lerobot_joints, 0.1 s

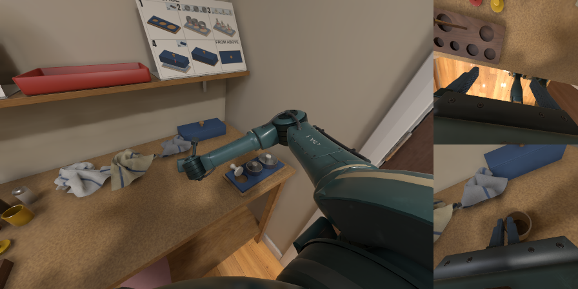R joints 85 39 -111 107 -159 75 -73, 575 -202 87, 79 -23 -57, -28 -96 -1, 8. L joints 124 69 -108 113 107 -98 44, 388 319 258, 0 0 -100, 0 -100 0, 110. Torso joints 336. Base. Head -32 36. Camera 104 -46 520, 69 -43 -58, -52 -85 0
{"right_j1.pos": 84.9, "right_j2.pos": 39.1, "right_j3.pos": -111.0, "right_j4.pos": 106.9, "right_j5.pos": -159.3, "right_j6.pos": 75.1, "right_j7.pos": -72.9, "right_grip.pos": 7, "left_j1.pos": 124.1, "left_j2.pos": 68.7, "left_j3.pos": -108.2, "left_j4.pos": 113.4, "left_j5.pos": 106.5, "left_j6.pos": -97.9, "left_j7.pos": 43.9, "left_grip.pos": 100, "t1.pos": 335.9, "forward.pos": 0.0, "left.pos": 0.0, "turn_left.pos": 0.0, "pan.pos": -31.6, "tilt.pos": 35.5}

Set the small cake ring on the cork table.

{"right_j1.pos": 84.7, "right_j2.pos": 39.1, "right_j3.pos": -111.1, "right_j4.pos": 106.7, "right_j5.pos": -159.6, "right_j6.pos": 75.0, "right_j7.pos": -72.8, "right_grip.pos": 5, "left_j1.pos": 124.1, "left_j2.pos": 68.7, "left_j3.pos": -108.2, "left_j4.pos": 113.4, "left_j5.pos": 106.5, "left_j6.pos": -97.9, "left_j7.pos": 43.9, "left_grip.pos": 100, "t1.pos": 335.9, "forward.pos": 0.2, "left.pos": 0.0, "turn_left.pos": 0.0, "pan.pos": -31.5, "tilt.pos": 35.6}
